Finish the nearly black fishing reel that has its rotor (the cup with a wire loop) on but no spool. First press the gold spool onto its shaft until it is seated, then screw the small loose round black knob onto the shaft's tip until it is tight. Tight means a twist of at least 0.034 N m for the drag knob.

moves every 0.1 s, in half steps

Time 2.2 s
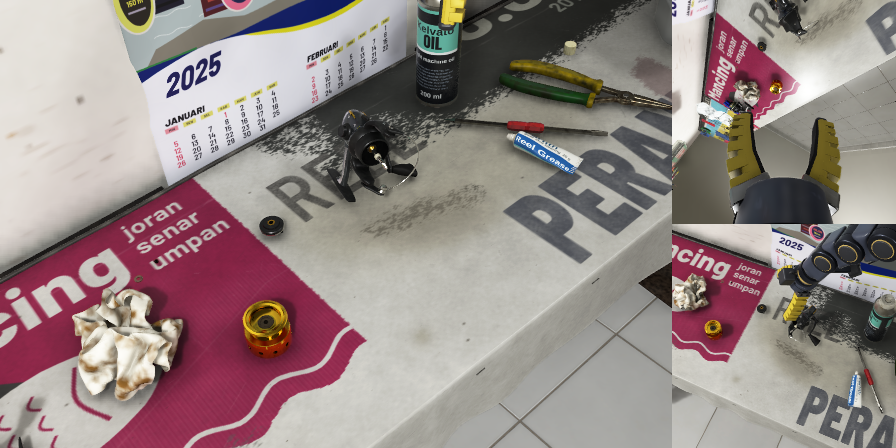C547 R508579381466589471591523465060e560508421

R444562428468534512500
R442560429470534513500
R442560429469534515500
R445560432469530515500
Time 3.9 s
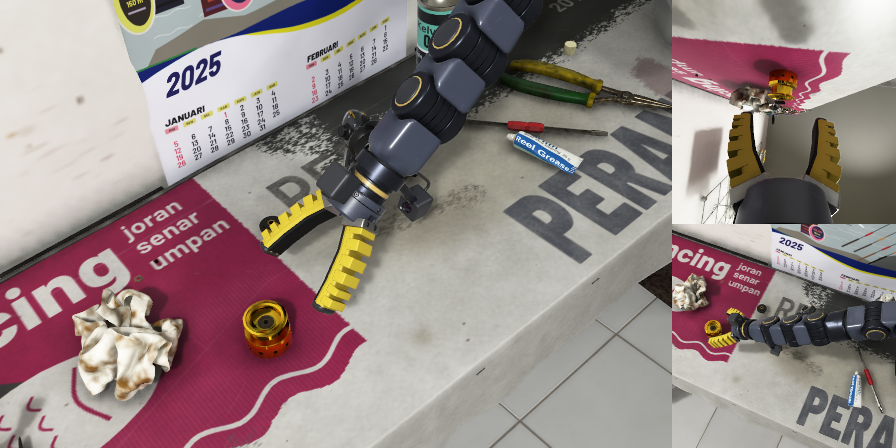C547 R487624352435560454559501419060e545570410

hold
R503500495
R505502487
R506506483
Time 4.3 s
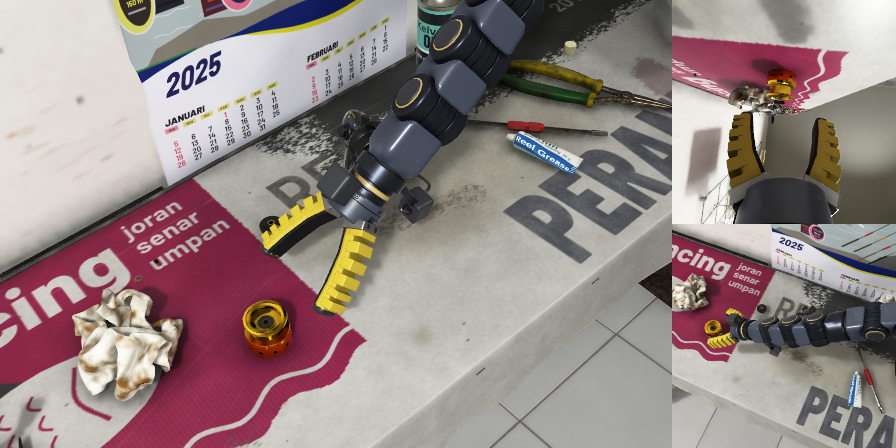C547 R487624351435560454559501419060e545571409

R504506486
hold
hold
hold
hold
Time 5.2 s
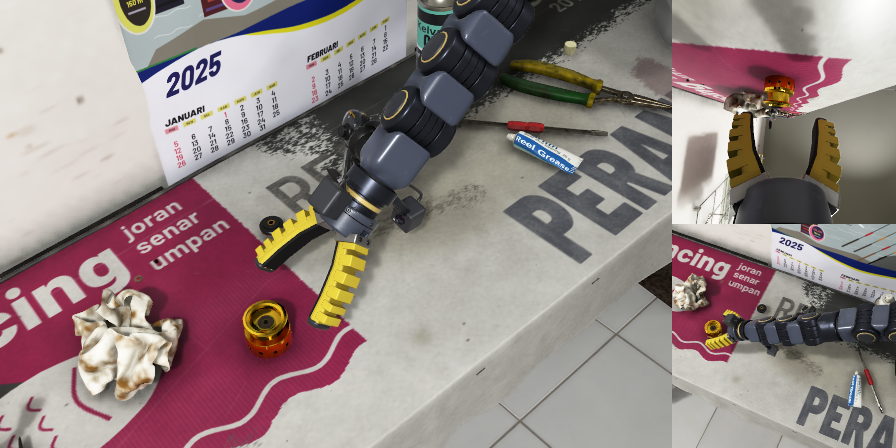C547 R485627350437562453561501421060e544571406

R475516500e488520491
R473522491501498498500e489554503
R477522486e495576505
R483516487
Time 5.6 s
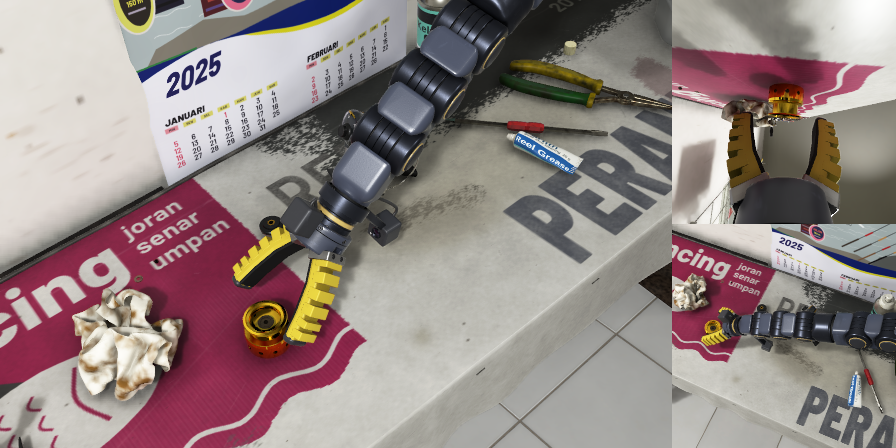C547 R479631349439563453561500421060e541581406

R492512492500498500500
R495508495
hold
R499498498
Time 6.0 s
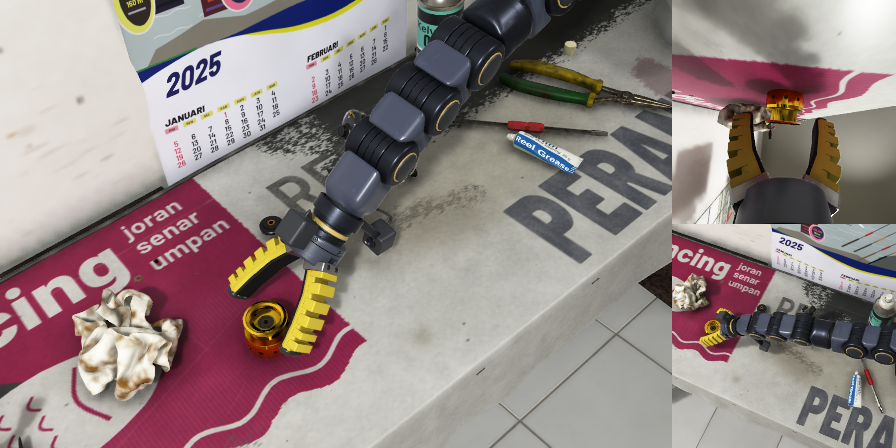C547 R478633348439563452562500421060e543589405

hold
hold
R500498500500500500470
hold
hold
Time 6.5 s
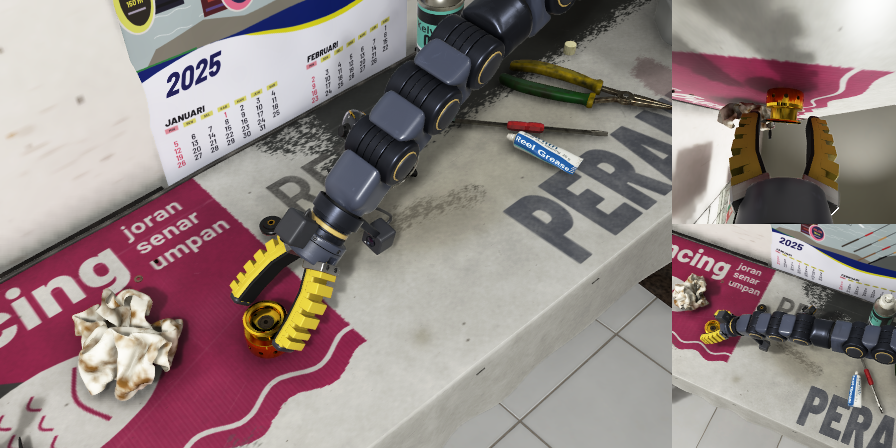C547 R478632348439563452562500421038e543588405

hold
hold
hold
R502494501503500503495e498466491
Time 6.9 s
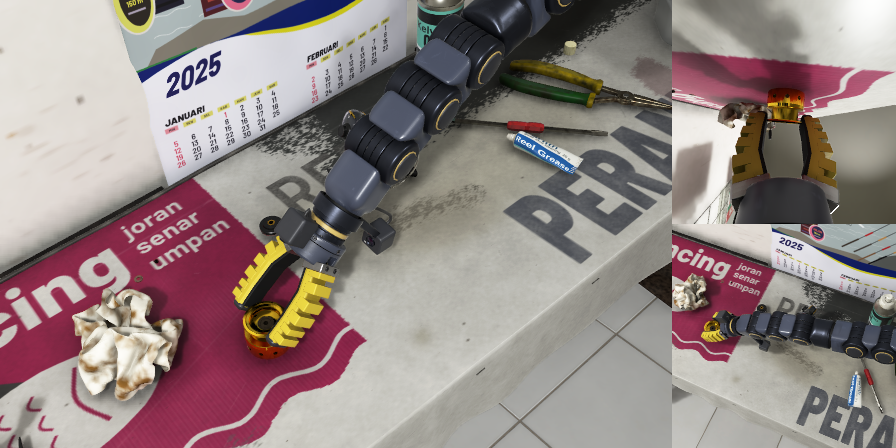C547 R478632348439563452562500421036e543588405

R507486506507500504500e498434485
R514476510513498505500
R519466513520496509500
R527462515527494509500
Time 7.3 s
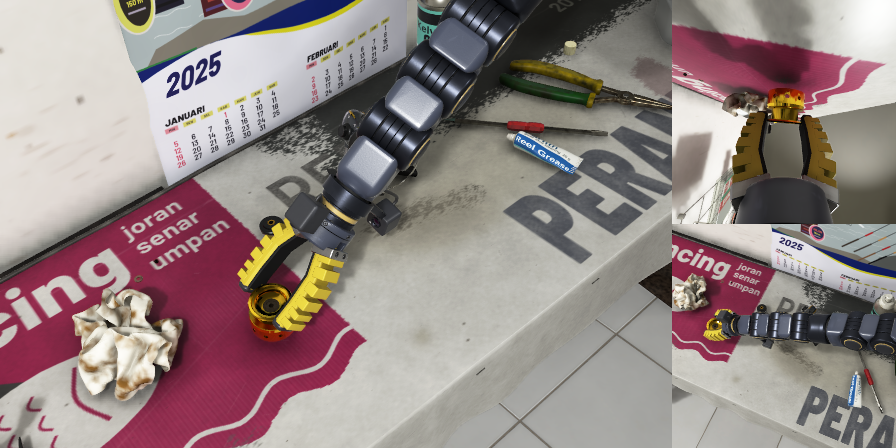C547 R481628350436564457563511423036e544572400

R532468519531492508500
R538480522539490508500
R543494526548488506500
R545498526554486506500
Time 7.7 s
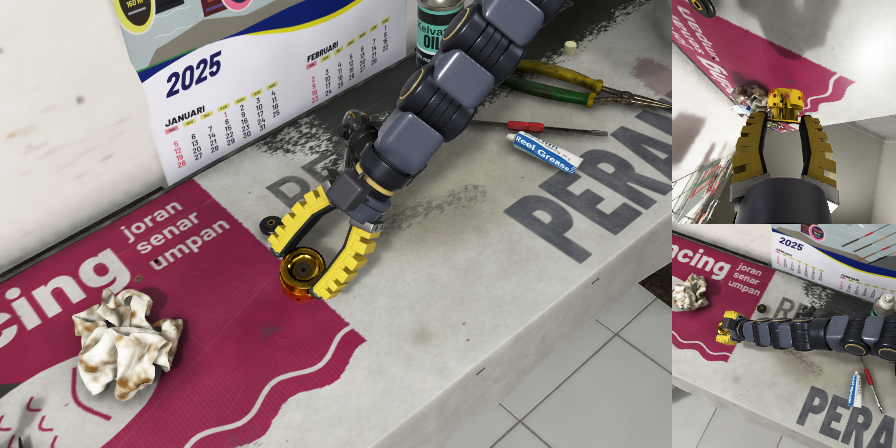C547 R489623355435571472567535435036e551559395

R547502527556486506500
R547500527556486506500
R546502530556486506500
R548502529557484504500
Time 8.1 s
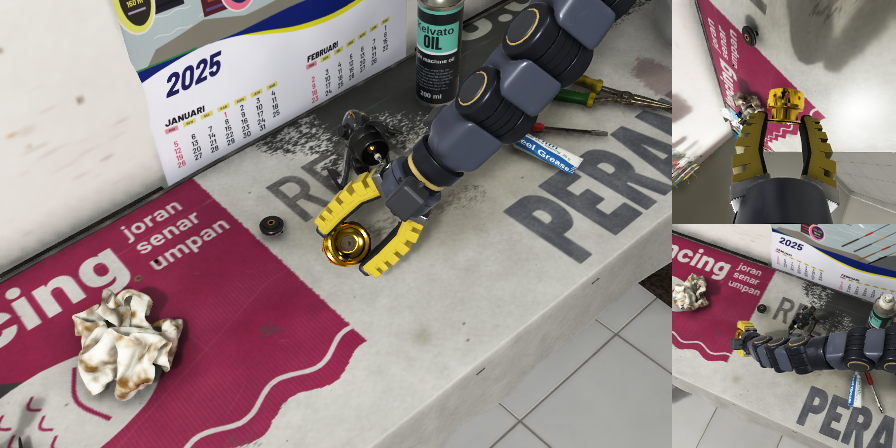C547 R499623360434575495571560463036e559555390

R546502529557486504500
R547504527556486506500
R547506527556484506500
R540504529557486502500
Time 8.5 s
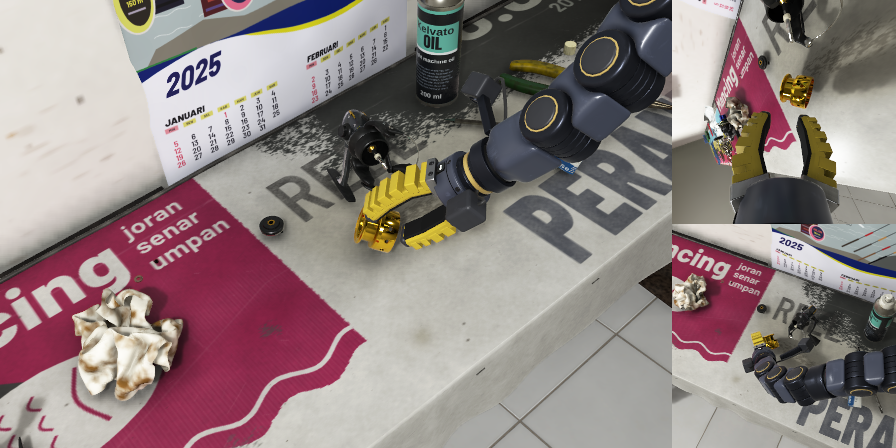C547 R510624366430569518570572500031e568556385

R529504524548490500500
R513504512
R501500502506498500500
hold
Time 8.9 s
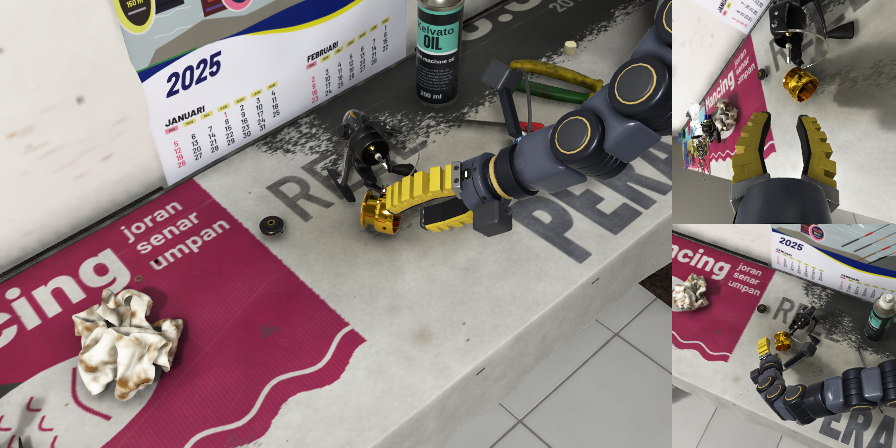C547 R513624370428564529569570519031e571559382

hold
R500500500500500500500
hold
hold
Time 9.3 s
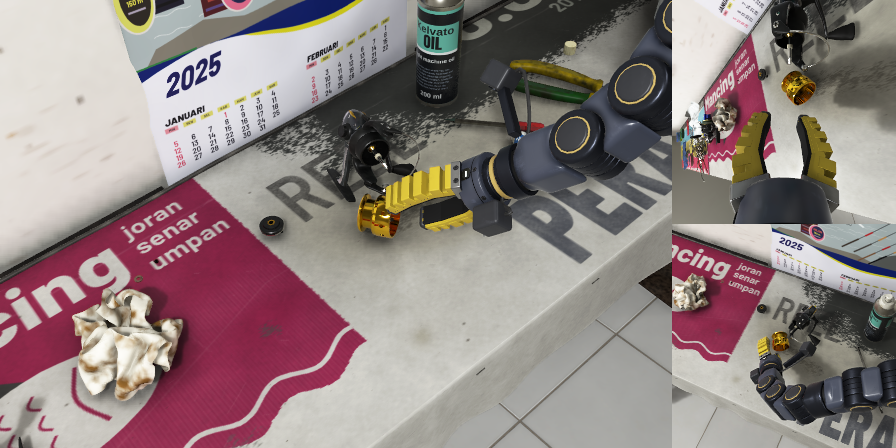C547 R513624370428563529569569519031e571559382

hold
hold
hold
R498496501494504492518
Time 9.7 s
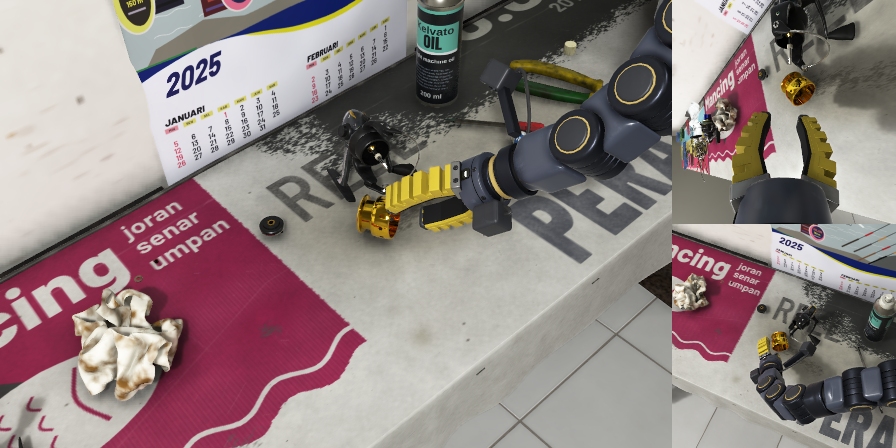C547 R513624370428563529569570519031e571559382

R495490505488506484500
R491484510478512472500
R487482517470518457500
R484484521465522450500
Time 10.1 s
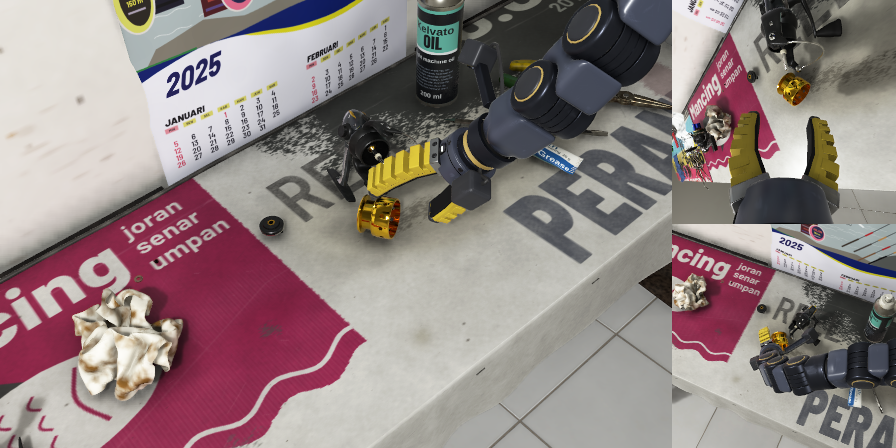C547 R511621372446581524584555502051e564550388

R480486522466524448500
R475492525468524448500
R474500528470524449500
R480508522476520457500
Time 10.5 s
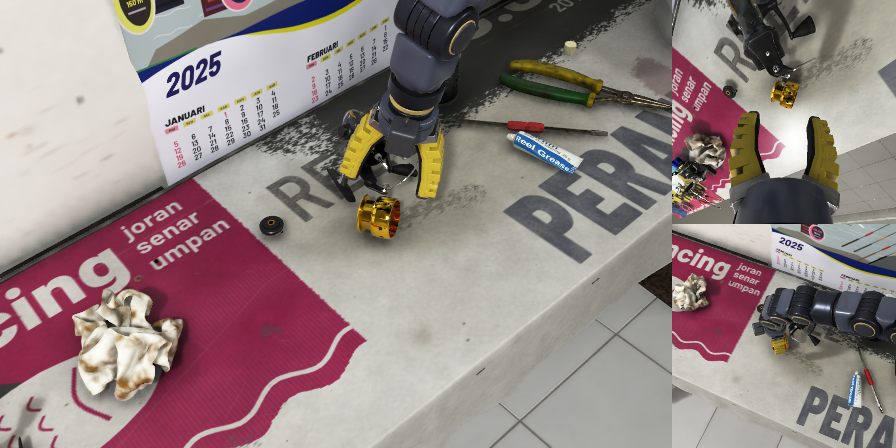C547 R506619378484598508596517476051e548547399

R485516517483514469500
R492516508490506483500
R497516503496502493500
hold
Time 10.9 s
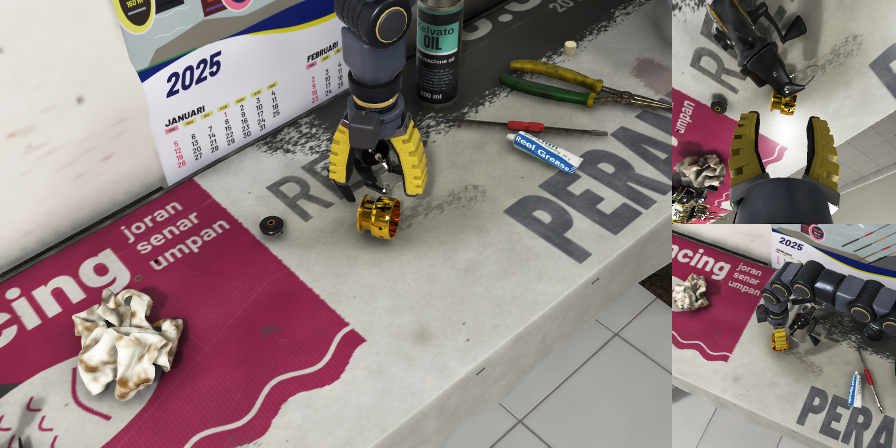C547 R504623380500600500595500470051e542554404

R500502500
hold
hold
R500504500
R500510500
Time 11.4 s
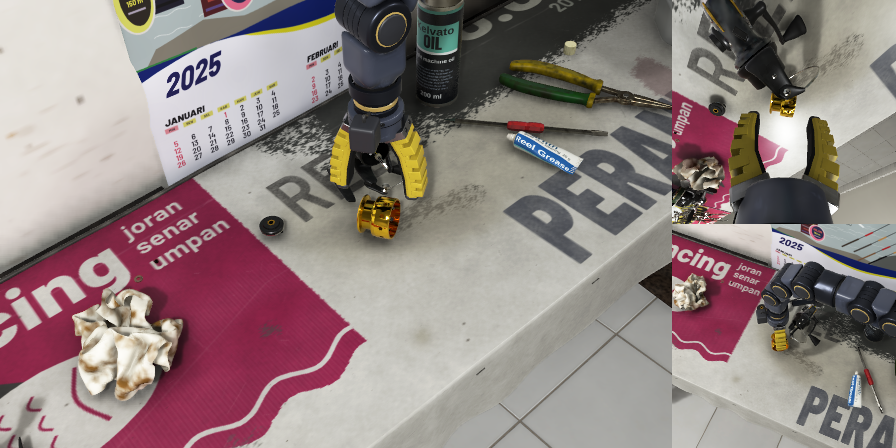C547 R504624380500600500595500470051e541555404

R498518499
R498524501
R499526502
R500524500
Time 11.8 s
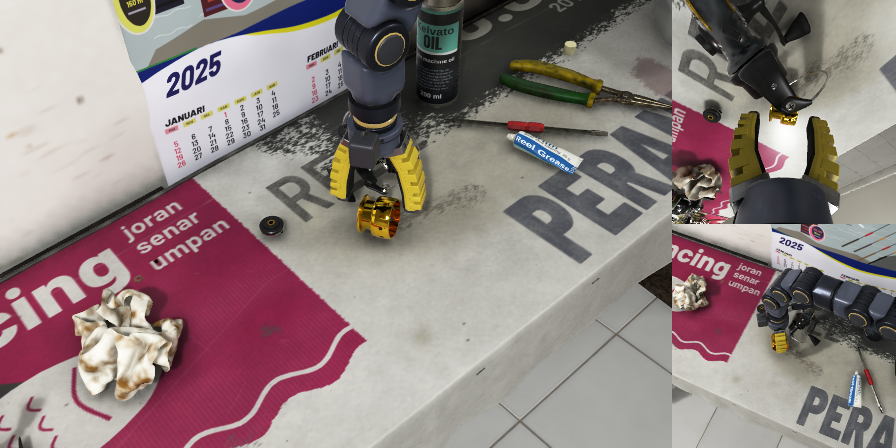C547 R504629380500600500595500470051e541559404

R500518500
R500510500
hold
hold
hold
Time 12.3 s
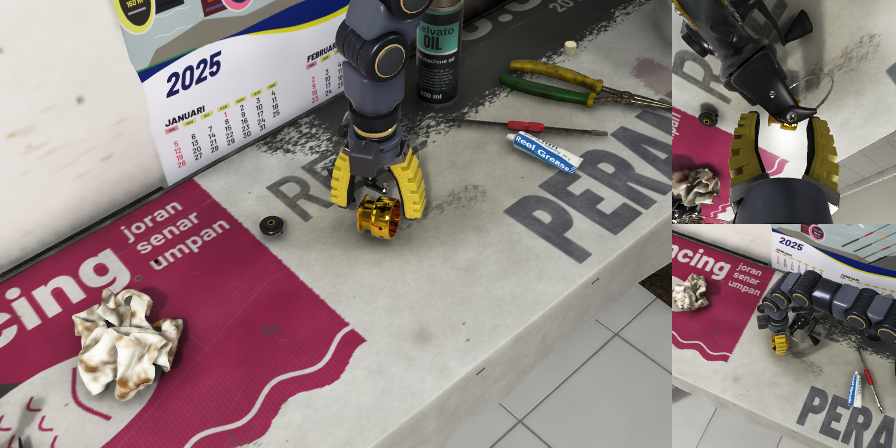C547 R504630380500600500595500470051e541561404

R500500500500500500473
hold
hold
hold
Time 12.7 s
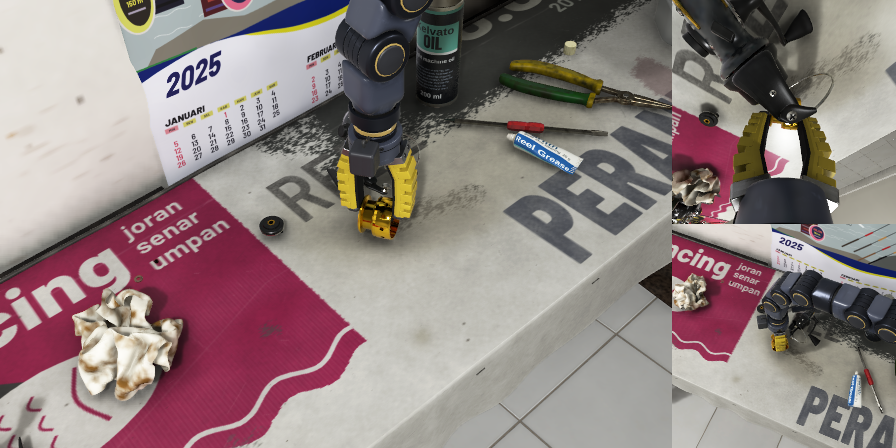C547 R503630380500600500595500470032e541561404

hold
hold
R500502500500500500495
hold
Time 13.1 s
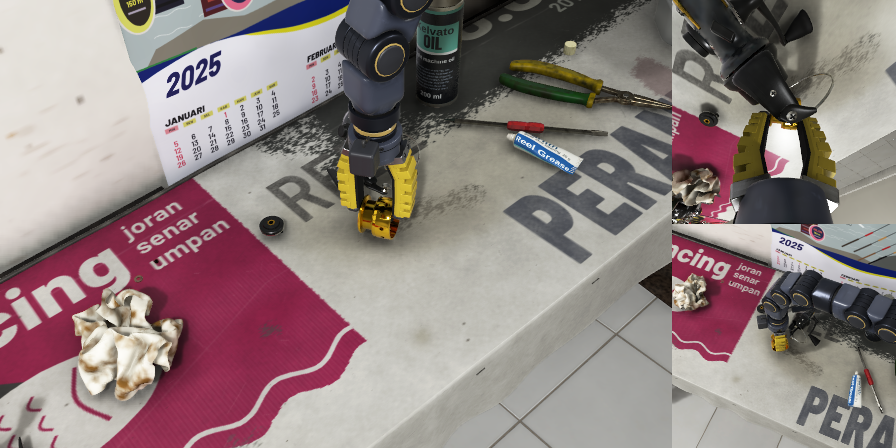C547 R503630380500600500595500470032e541561404

hold
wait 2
R502498494
R505494487500496500500
R512488476500484500500
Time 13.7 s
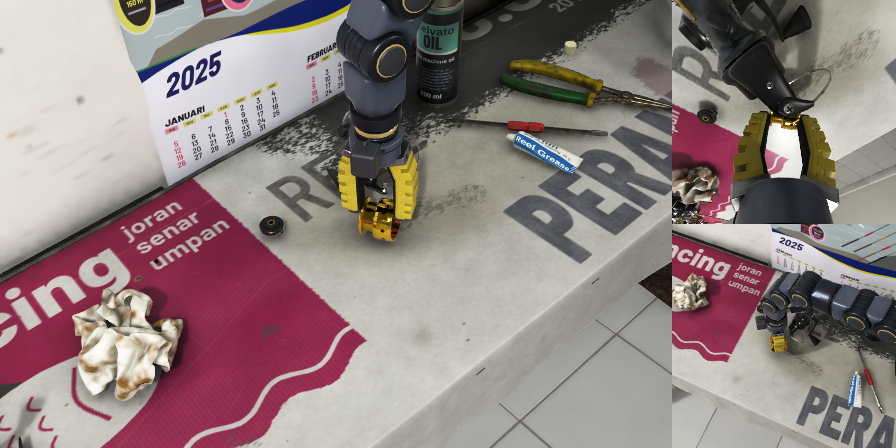C547 R504630379500600500596500471031e541561403

R520484472500468500500
R528486472500448500500
R534490474500432500500
R530494487500426500500
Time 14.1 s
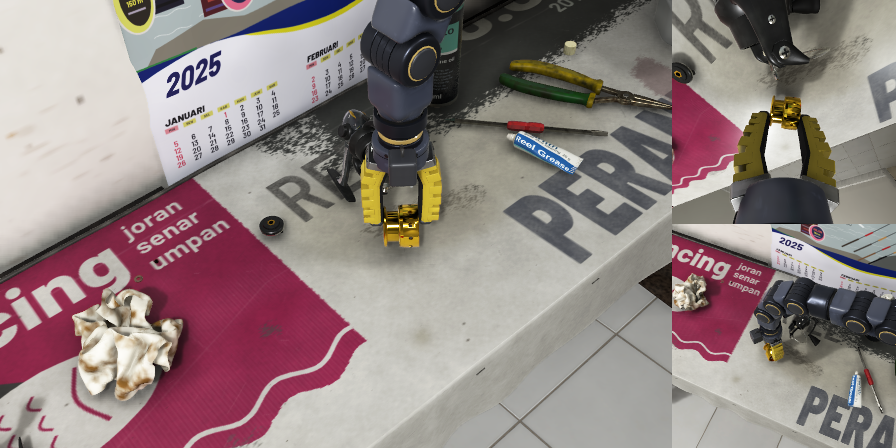C547 R510627373500600500600500507031e544556400

R530496497498424499500
R529496501499426498500
R530500504501424498500
R528498503500424500500
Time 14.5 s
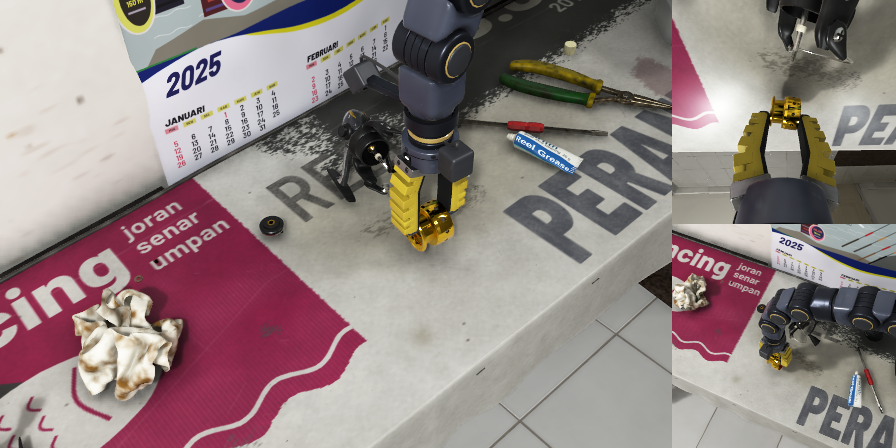C547 R516626373500600500580500560031e546550401

R526500505500424500500
R522502502498424499500
R521504499498422499500
R514502495500424500500
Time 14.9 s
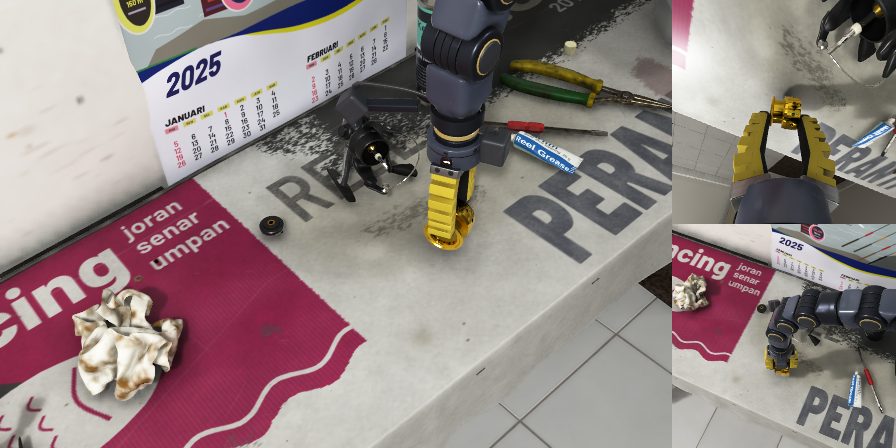C547 R521627373500600500534500594031e548548401

R512502495500424500500
R512504495500422500500
R512504495498424499500e507500496
R512504495499426498500
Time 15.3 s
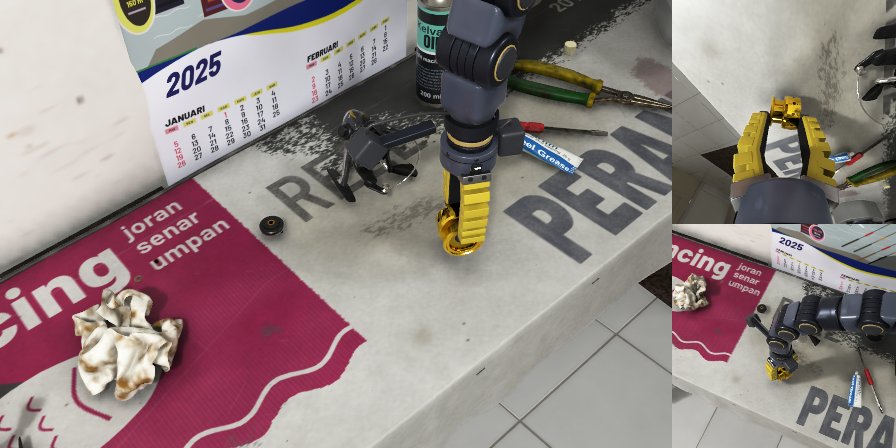C547 R524628372500600500478500598031e550548401

R512504495500426500500
R507508498500434500500
R505510497500446500500
R500510500500462500500e494524517
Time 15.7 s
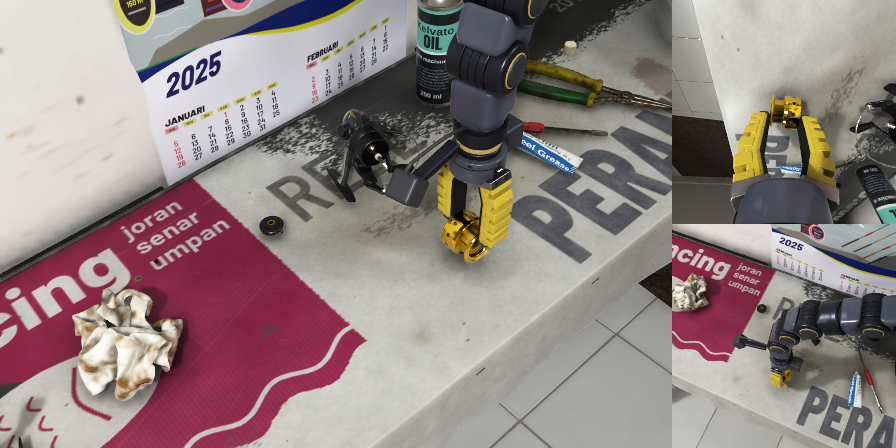C547 R526629371500600500435500576031e550550401

R500508500500478500500e493530527
R504506501499490498500e495520519
Re498506506
R500500500500500500500
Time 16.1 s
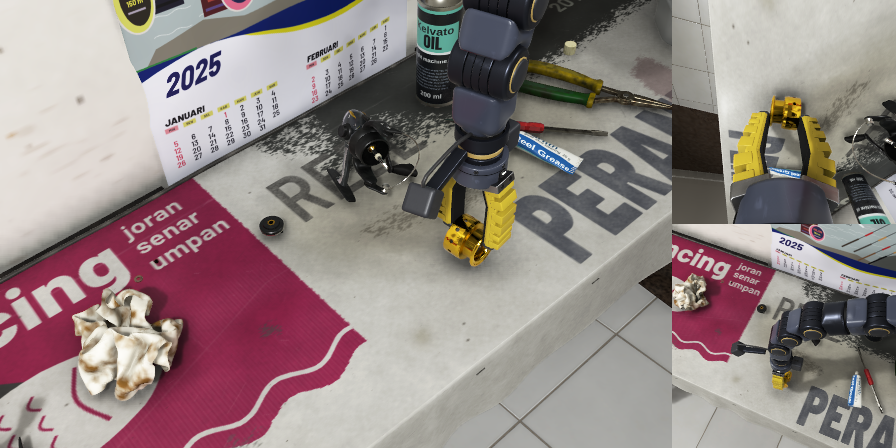C547 R526630371500600500427501568031e549553404

hold
R500500500500500500529
hold
Re498508506
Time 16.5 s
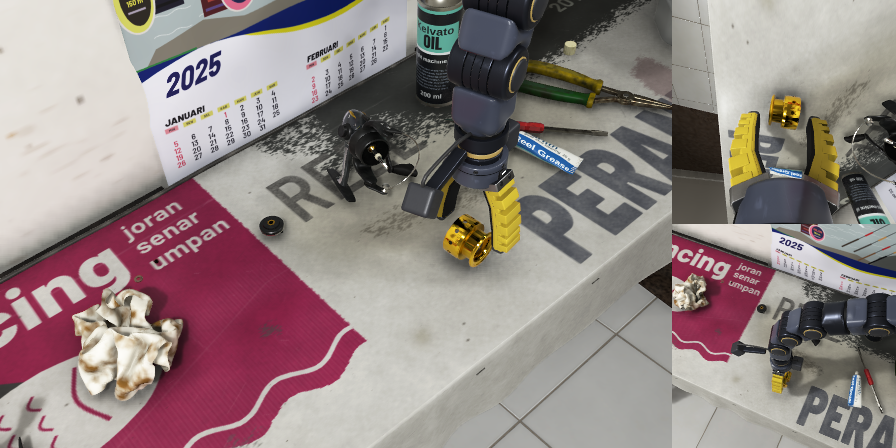C547 R526630371500600500427500568058e549553404

hold
hold
R500496500
R500492500e500502506
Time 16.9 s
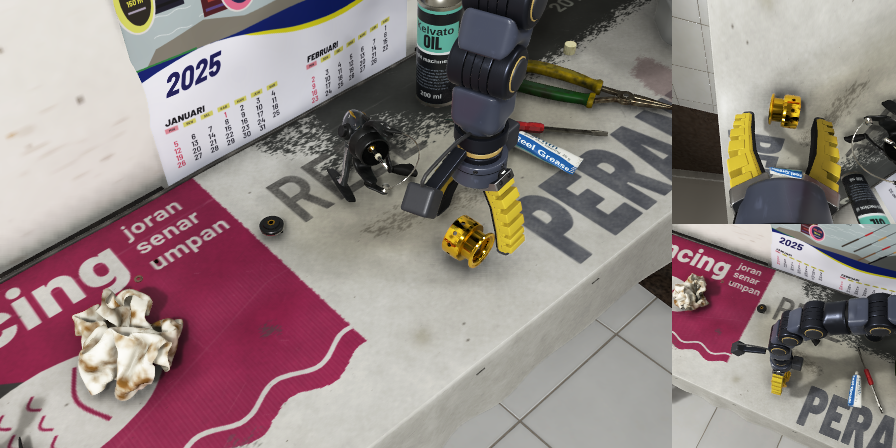C547 R526630371500600500427500568058e549554405

R502484499501506504500e507494504
R503478497502514507500e516480494
R506478493507530514500
R509484490509546523500
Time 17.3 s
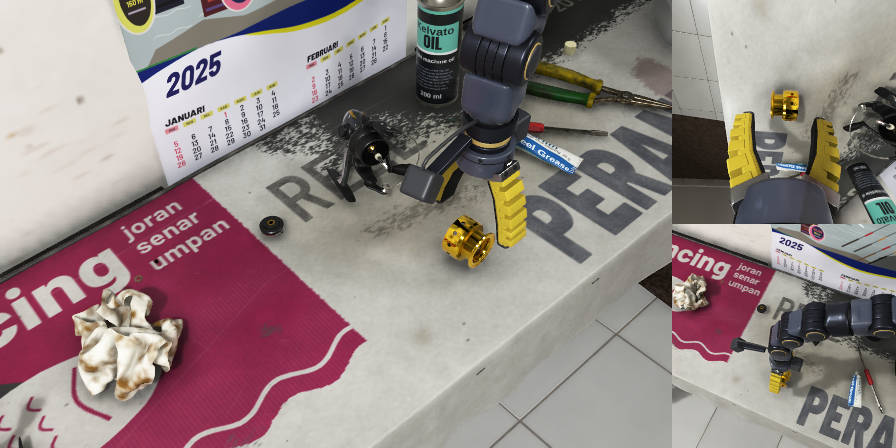C547 R527626370494600502436495576058e552550404

R513492489511556528500
R510494486513562530500
R512496485512566534500
R514500487509566535500
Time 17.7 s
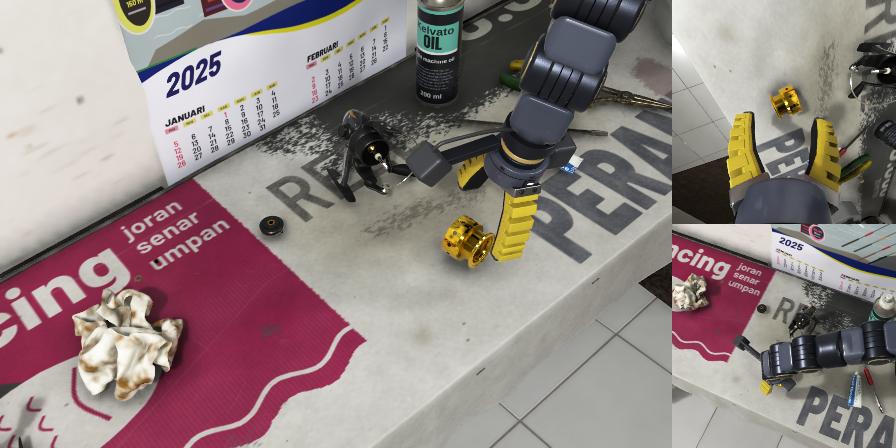C547 R529625368477596518478477595058e561550394

R512504487505564538500
R511508488502562542500
R514510487498560547500
R514514487496556548500
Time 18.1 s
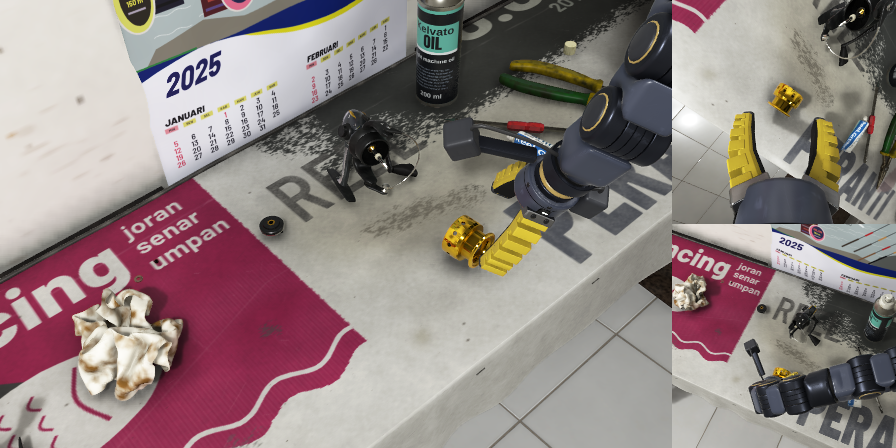C547 R532626365461586533531478593058e569558385

R512516487494554546500
R512514487495550544500e538560458
R508508492497538534500e535542460
R506506493498524522500e526530472
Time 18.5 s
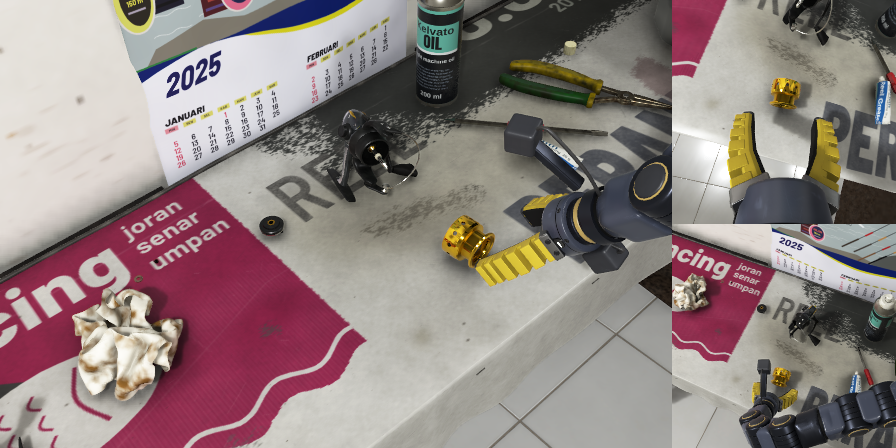C547 R535629362450573547565496576058e577570377

R503502497499514512500e514516485
hold
hold
hold
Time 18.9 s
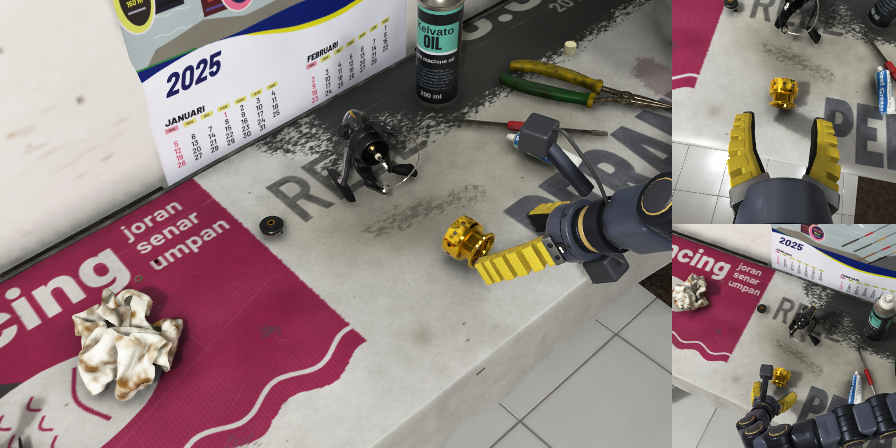C547 R535629362449571549570500571058e579572375

R495506503
R490512508e496502499
R485520511e494504498
R484524512e492510500
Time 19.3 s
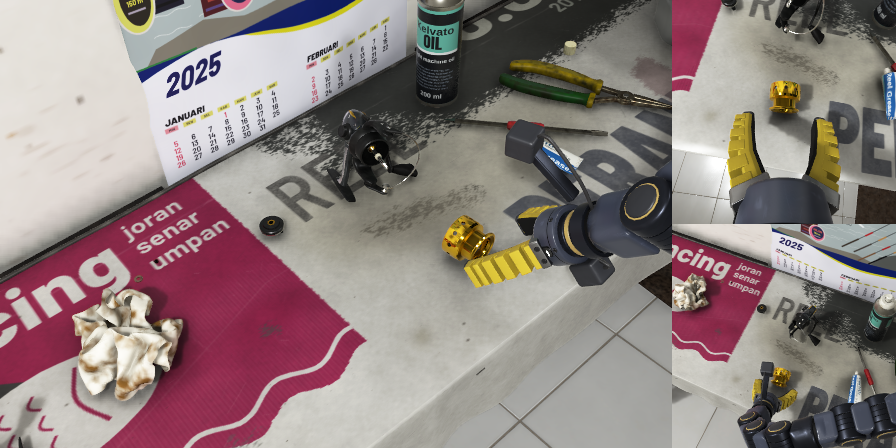C547 R533632364449571550570500571058e578573375

R484524514
R484522512
R487516509
R495508505
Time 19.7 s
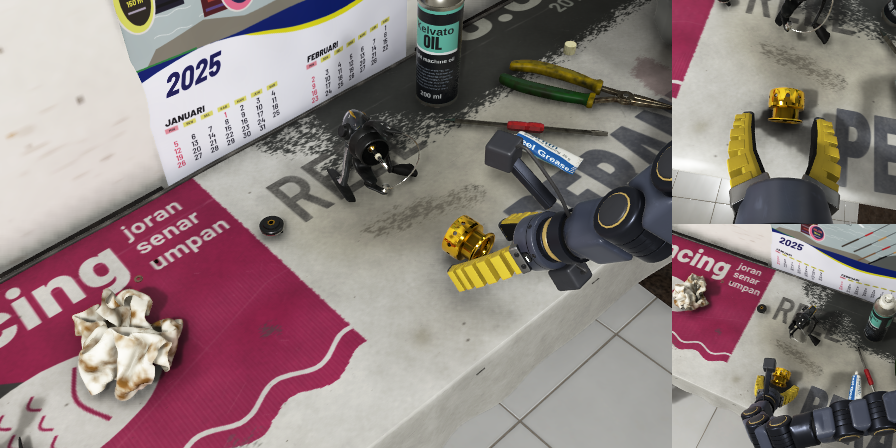C547 R530636366449571550570500571058e576576376

hold
R500500500
hold
hold
R500500500500500500470
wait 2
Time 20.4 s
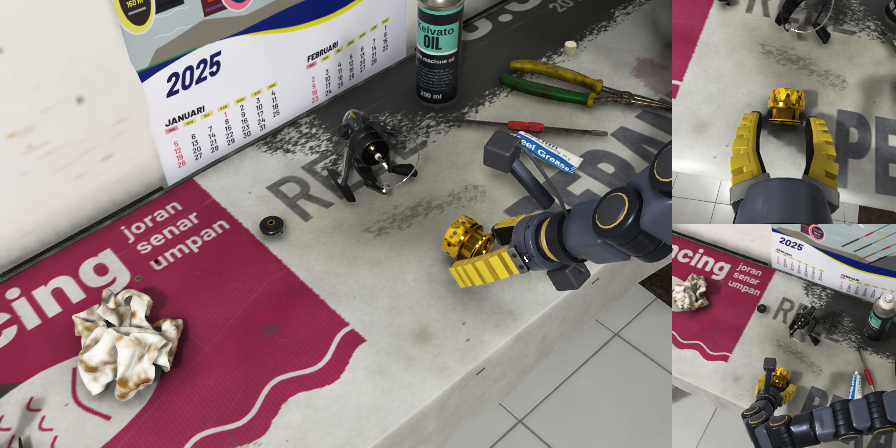C547 R530637366449571549570500571037e576576376

hold
hold
hold
R500502500500500500493
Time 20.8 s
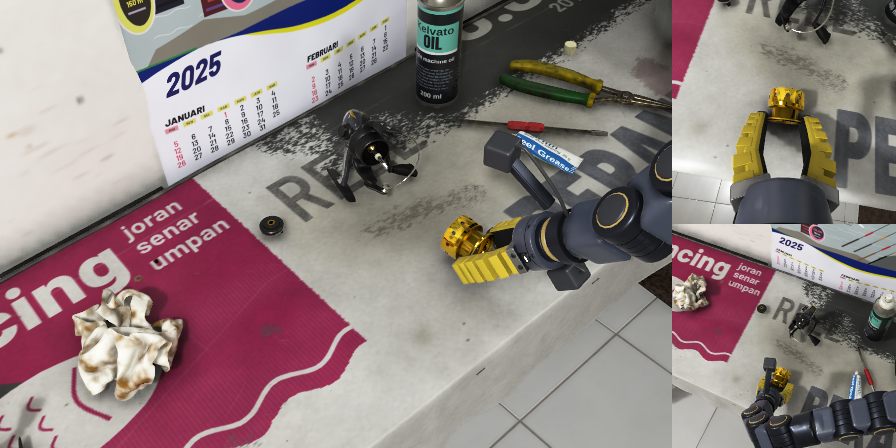C547 R530636366449571549570500571036e576576376

R500502500500500500504
hold
hold
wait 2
R496490501497502503500
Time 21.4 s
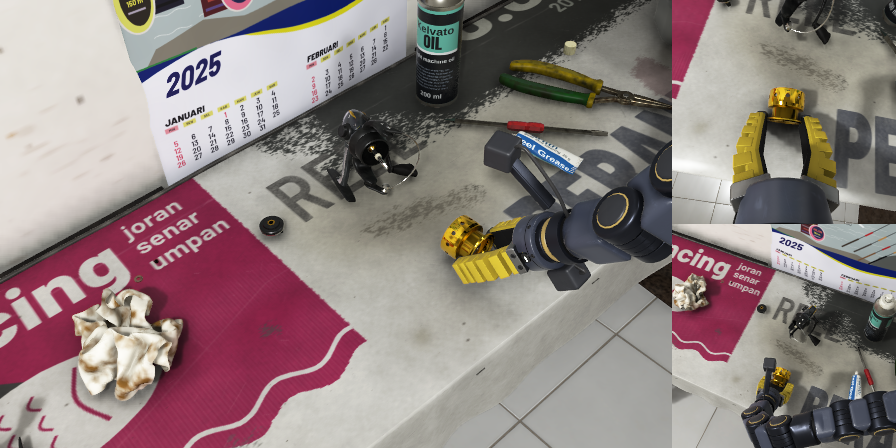C547 R530636366449571550570500571036e576576376

R491476502494504507500
R483464504488510515500
R474460506481516524500
R466466504473520532500
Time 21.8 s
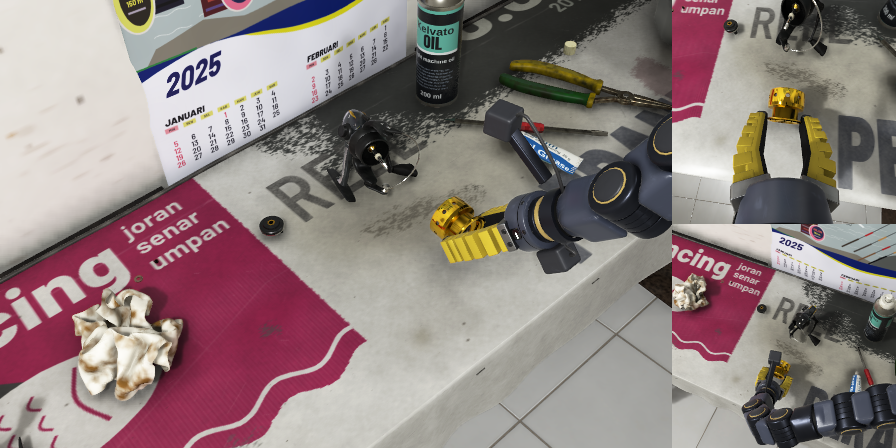C547 R526630367445569547574515565035e575568377

R462478503470520536500
R461482506470522538500
R463484509468522537500
R469490517473518532500
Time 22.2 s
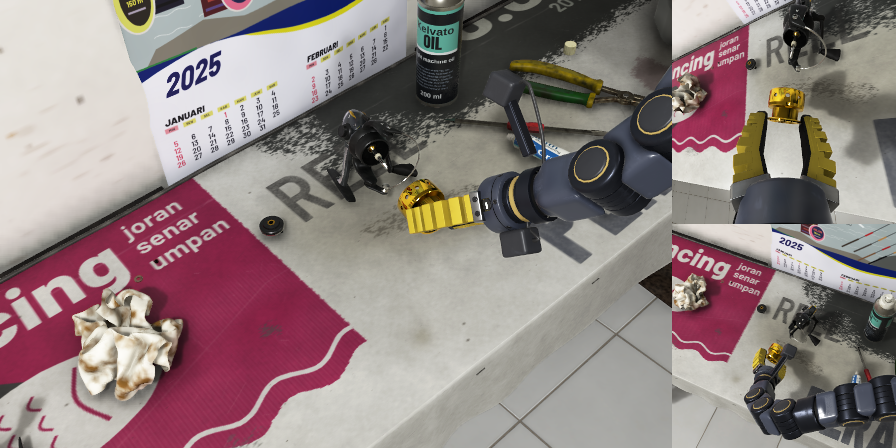C547 R518625368434563541575548546035e573565379

R476494521477514525500
R485496517486508515500
R493498513494504507500
R497500505
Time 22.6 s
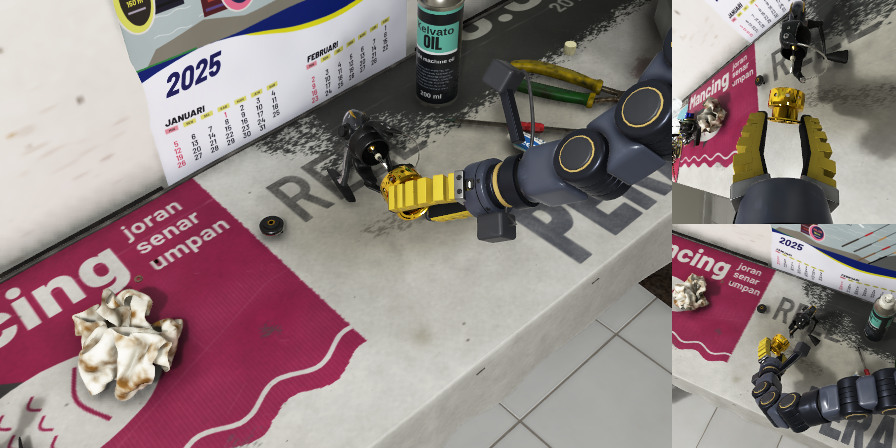C547 R514625372429559539571562534035e572563380

hold
hold
hold
R499500502
R498500506502502501500
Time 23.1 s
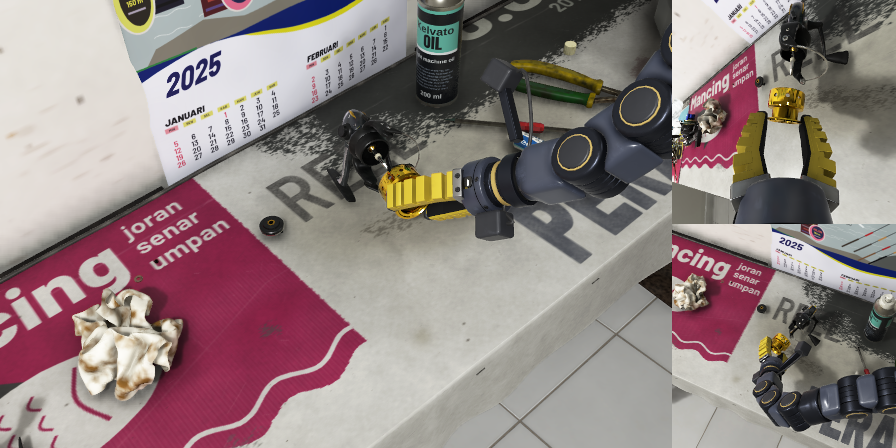C547 R514625372429559539570562534035e572563381

R495502511
R494502515502500501500
R494502515504500501500
R495502513
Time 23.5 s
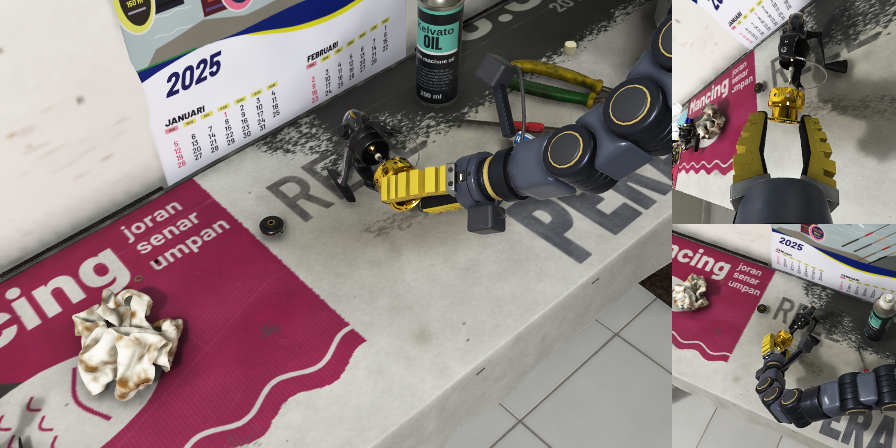C547 R513625375429557541570562535035e571563381

R495504511
R498502508
R499500504
hold
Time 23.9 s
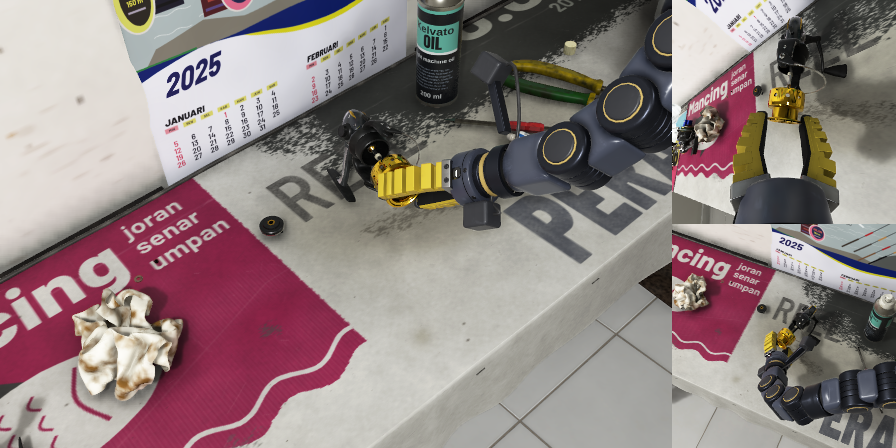C547 R512625376429557541570562535035e570563382

hold
hold
R501500502
R499502504
R498502506
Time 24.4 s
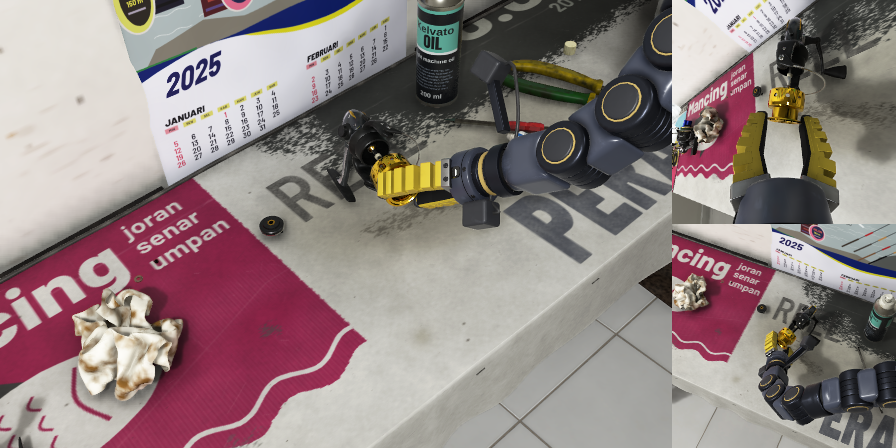C547 R512626377429557541570562535035e570563382

R498500508
R498500506
R497500503
hold
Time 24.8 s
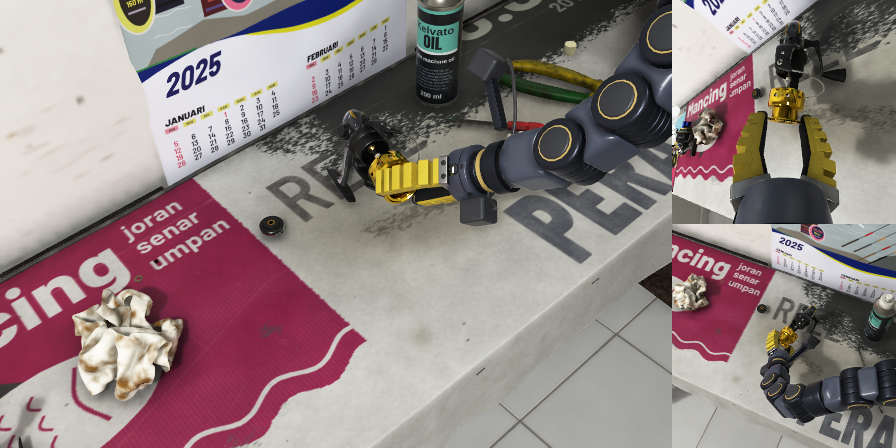C547 R511626378429557541570562535035e569562383

R499500502
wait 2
R499500502
R499500504
R496500507
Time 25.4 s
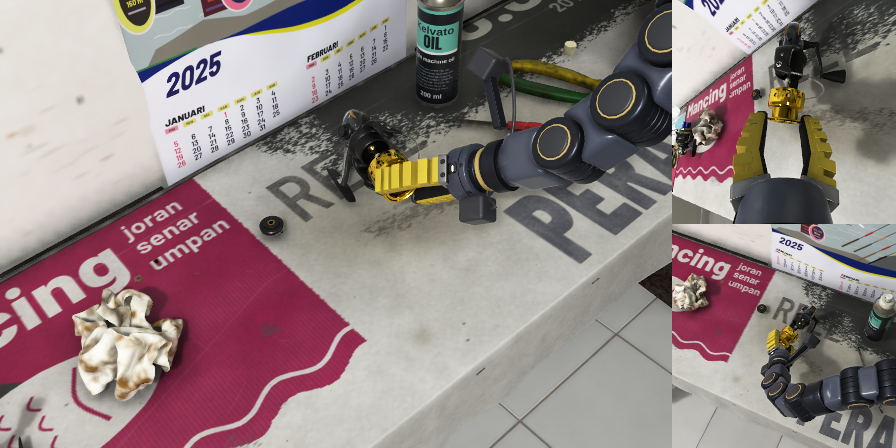C547 R511626379429557541570562535035e569562383

R496500509
R496500509
R496498507
R497500505
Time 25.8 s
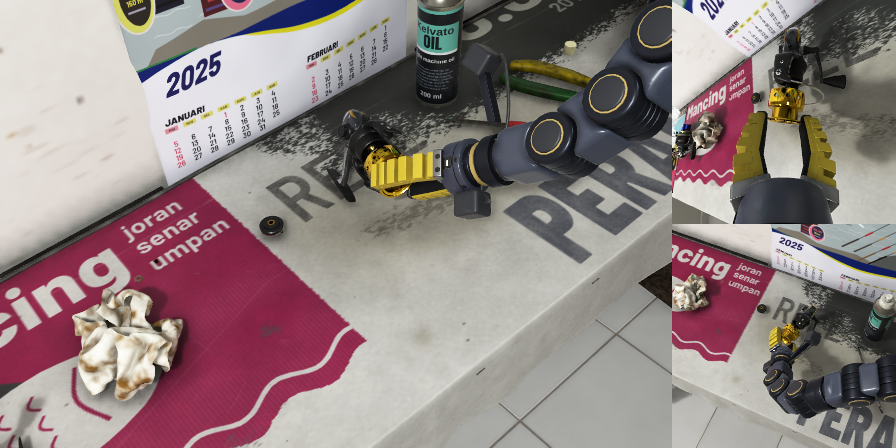C547 R510626380429557541570562535035e568562384

R499500504
hold
hold
R500500500
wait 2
R499500502
